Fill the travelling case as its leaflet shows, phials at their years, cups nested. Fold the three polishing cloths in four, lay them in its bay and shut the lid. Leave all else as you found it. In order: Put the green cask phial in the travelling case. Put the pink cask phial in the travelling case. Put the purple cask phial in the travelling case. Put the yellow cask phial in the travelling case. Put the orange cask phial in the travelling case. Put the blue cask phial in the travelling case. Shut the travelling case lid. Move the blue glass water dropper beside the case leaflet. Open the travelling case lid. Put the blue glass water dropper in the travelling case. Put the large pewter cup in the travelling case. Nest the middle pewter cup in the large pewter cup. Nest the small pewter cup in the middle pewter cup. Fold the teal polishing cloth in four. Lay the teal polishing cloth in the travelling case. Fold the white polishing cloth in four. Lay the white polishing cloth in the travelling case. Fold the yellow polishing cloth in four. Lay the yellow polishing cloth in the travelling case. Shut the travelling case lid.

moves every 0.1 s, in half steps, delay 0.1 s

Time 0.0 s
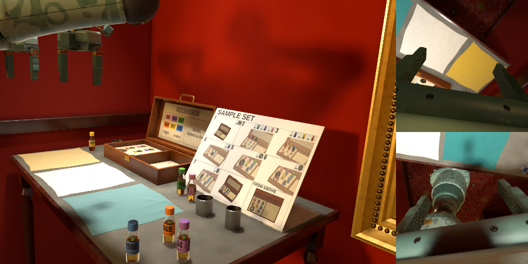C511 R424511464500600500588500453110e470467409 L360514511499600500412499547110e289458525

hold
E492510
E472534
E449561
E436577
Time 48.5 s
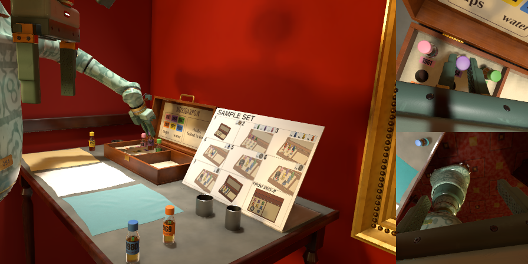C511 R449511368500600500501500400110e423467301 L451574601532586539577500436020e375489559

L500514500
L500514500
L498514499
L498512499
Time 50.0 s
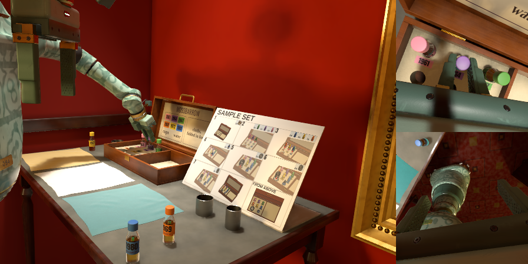C511 R449511368500600500501500400110e423467301 L451580601532586539577500436028e379489558

hold
L498498499
L496484495
L491468492
L482456491500500500503
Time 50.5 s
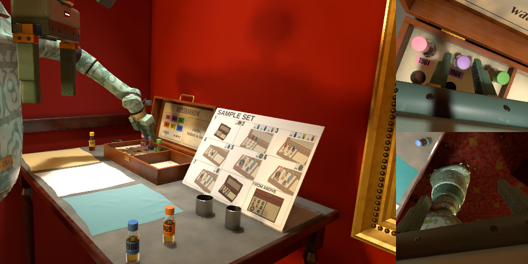C511 R450511368500600500501500400110e423467301 L451578600532586539577500436035e378489558

L473450494500498500500
L451458506500490500500
L427472519500482500500
L412484528500478500500
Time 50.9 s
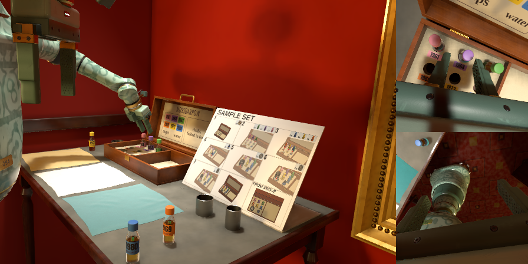C511 R449511368500600500501500400110e423467301 L445569599531586540579500439038e366489558

L405488531500476500500
L405488531500476500503
L405490531500476500500
L403496527499476502500
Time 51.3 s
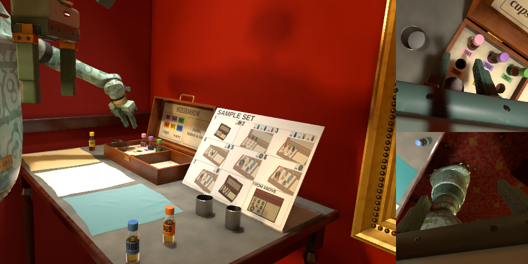C511 R449511368500600500501500400110e423467301 L426566606524586545588500453041e351489556

L406502522500478500500
L404510518500478500500e444504475
L405516514500480500500
L407518511500482500500
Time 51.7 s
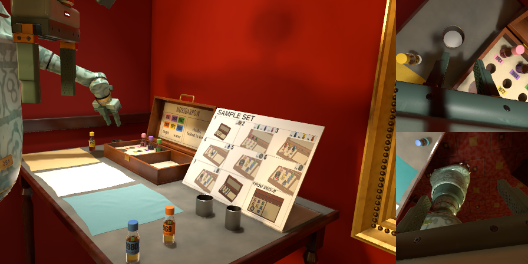C511 R449511368500600500501500400110e423467301 L405566611516586548595500469041e339489551

L410516510499482502500
L425514508500484500500
L438512507500486500500
L453508505500490500500e479510484
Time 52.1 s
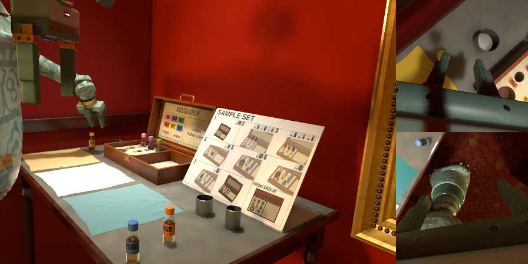C511 R449511368500600500501500400110e423467301 L386570613510586549598500481041e330489546

L466506504500494500500e484510487
L484502502500496500500e495500497
Le498498499
hold
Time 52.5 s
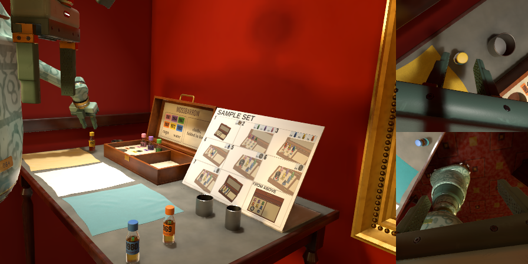C511 R449511368500600501501501400110e423467301 L379571614507586550599499487041e327490544

hold
hold
L498500499
L500504500500500500497
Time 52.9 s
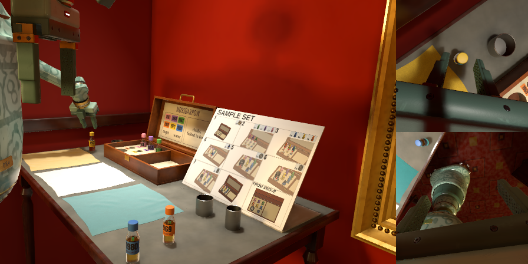C511 R449511368500600500501500400110e423468301 L379571614507586550599499487041e327491544

L501512503
L503522507
L503530507
L503532507499502502496
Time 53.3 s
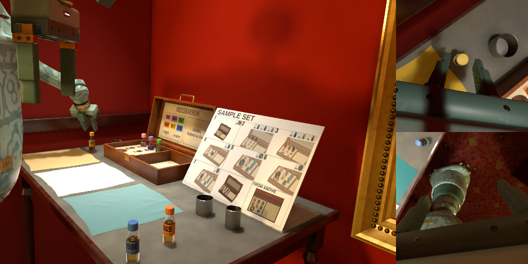C511 R449511368500600501501501400110e423468301 L380575615507586550599499487038e328492545

L503530507
L501524506
L502518504
L501510503
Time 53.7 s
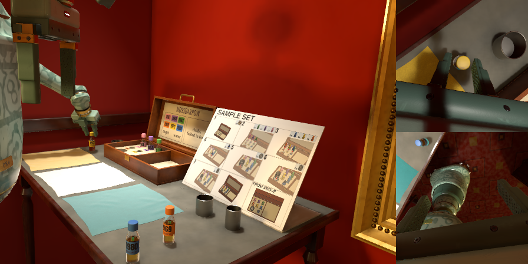C511 R449511368500600501501501400110e423468301 L380581617507587549599500486034e331495546

hold
L500500500
L500500500500500500490
hold
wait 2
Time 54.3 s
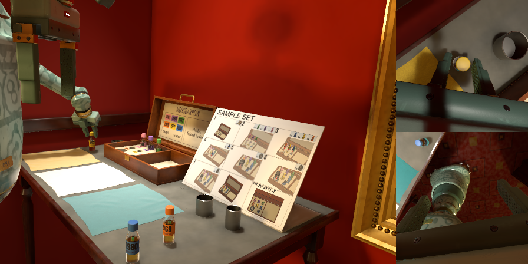C511 R449511368500600500501500400110e423468301 L380582617507587549599500486034e332496547

hold
hold
L498498499500500500489
hold
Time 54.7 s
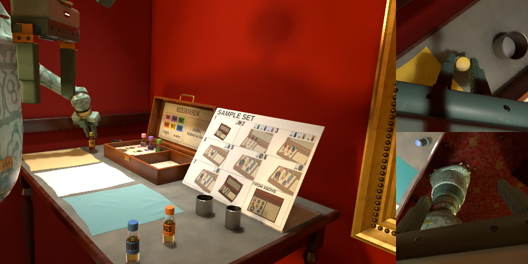C511 R449511368500600500501500400110e423468301 L380582617507587549599500486020e332496547

L500500500
hold
L500500500500500500492
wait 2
L501482498
L501464498
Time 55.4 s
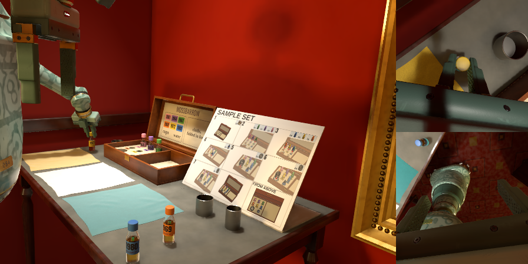C511 R449511368500600500501500400110e423468301 L380582617507587549599500486020e332496547

L501446498
L502432497
L512426493500502500500e482468491
L525428488500504500500
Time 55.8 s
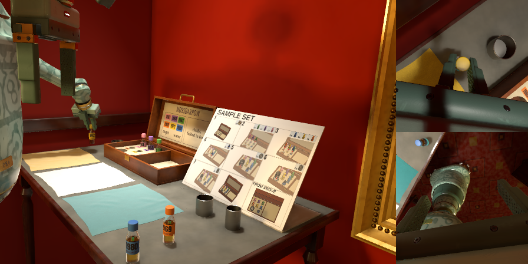C511 R449511368500600500501500400110e423468301 L381571616507587549599500486020e329490546

L552450479500512500500
L577474469500520500500
L591486464500524500500
L592488462500524500500e533500519
